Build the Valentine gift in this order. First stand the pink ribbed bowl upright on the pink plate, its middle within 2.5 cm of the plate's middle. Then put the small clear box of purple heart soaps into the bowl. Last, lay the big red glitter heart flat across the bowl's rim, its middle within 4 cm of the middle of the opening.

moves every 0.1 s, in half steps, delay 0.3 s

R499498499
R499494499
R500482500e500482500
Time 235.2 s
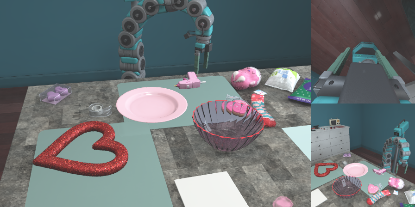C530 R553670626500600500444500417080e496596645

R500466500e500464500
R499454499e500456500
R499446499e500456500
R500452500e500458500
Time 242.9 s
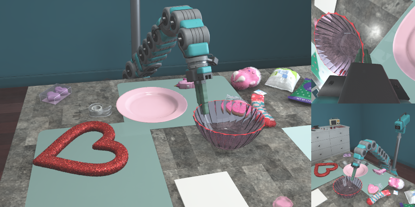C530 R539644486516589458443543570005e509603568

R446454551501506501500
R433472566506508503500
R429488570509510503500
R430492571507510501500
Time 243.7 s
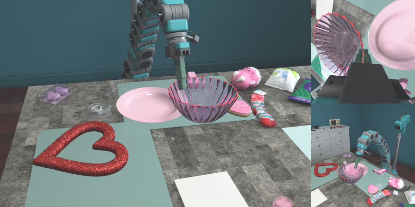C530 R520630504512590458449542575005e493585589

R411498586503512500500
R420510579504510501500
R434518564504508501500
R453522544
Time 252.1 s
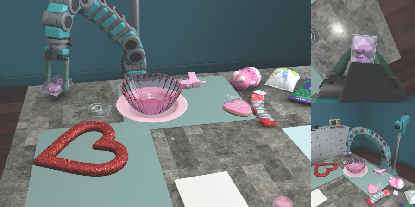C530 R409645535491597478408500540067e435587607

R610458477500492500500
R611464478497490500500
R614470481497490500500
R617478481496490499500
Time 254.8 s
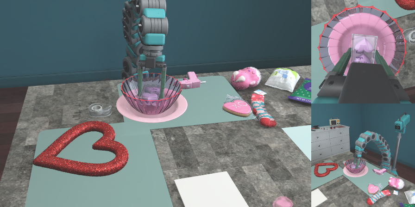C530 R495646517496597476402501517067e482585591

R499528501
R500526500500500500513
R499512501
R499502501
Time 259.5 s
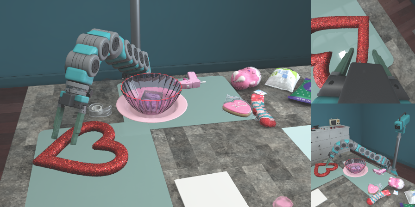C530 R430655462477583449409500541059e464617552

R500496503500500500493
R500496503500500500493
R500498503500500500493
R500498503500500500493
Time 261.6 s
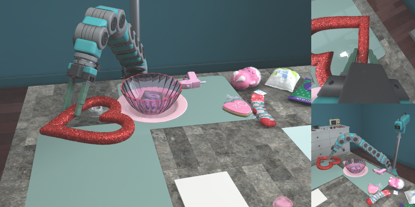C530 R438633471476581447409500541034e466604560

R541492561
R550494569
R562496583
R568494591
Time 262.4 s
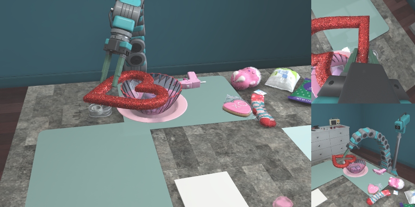C530 R463627504476582448409500541034e474581598

R553498572
R543500554
R529500536
R516500518
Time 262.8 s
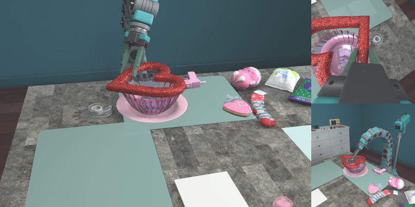C530 R477627523477582448409500541034e482576617

R506498505
hold
hold
hold
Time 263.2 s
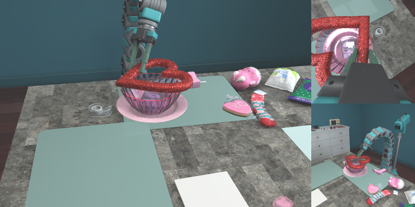C530 R482627530477583449409500541034e485575624

hold
hold
R501500499
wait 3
R500508500
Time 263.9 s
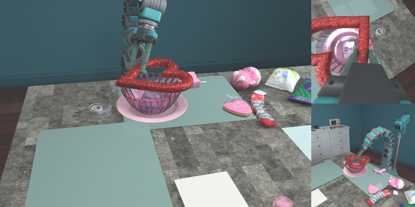C530 R482627529477583449409500541034e485575624

R500518500501500499500
R500522500
R500520500501500499521
R501514501
hold
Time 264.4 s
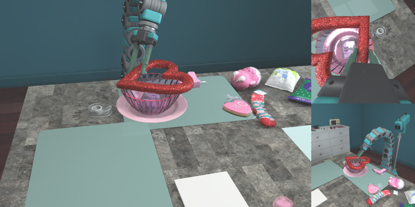C530 R483629529477583449409500541034e485576624

hold
hold
hold
hold
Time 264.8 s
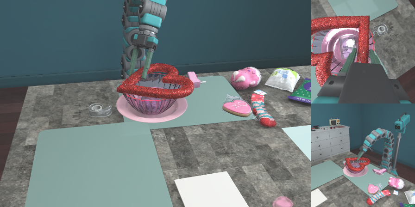C530 R483632529478583450409500541045e485576624

hold
R502484507
R506468517500500500525
R511450529
R514434535
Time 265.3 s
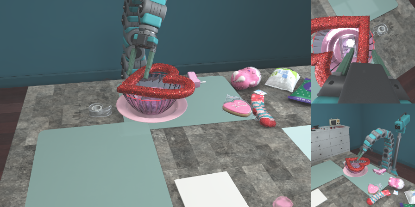C530 R483632529478583450409501541055e485576624

R517424538
R517428538
R512444531
R506464520
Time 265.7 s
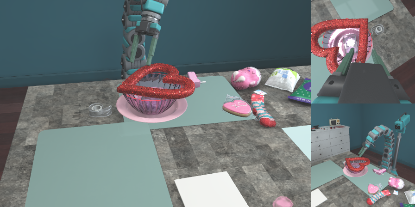C530 R486620536478583449409501541057e486574628

R503480508
hold
hold
hold
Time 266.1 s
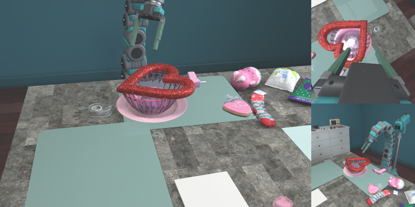C530 R488609542478583449409501541080e488571632

hold
hold
hold
hold
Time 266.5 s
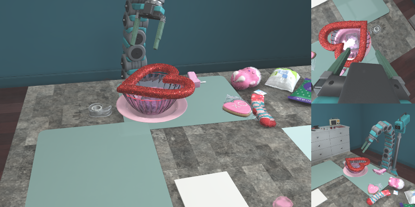C530 R489609542478583449409501541080e488571632

hold
hold
hold
hold
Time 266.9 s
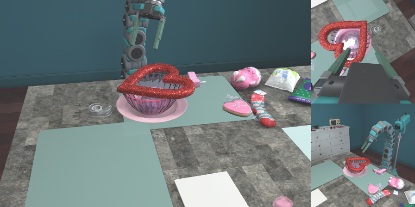C530 R488609542478583450409501541080e488571631

hold
hold
hold
hold
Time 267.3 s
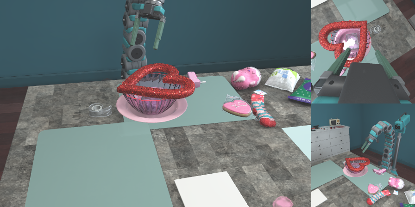C530 R488609542478583450409501541080e488571631

done
